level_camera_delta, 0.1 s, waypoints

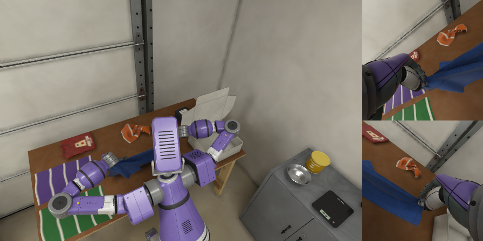R 25 1164 970, 0 100 1, -51 0 86, 0, tips 17 45 123, 22 58 126, 3 53 124, -12 50 122. L -341 1165 753, 0 100 0, 51 0 -86, 0, tips 17 -42 123, 22 -57 126, 5 -55 124, -12 -51 122. Base. Camera 1390, 5 70 71, 100 -8 0

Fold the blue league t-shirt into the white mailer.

R501471499499499500500t504532481i497475488m501492496r500501500 L501471499500500500500t503467480i497524488m500511495r500499500 B500500500
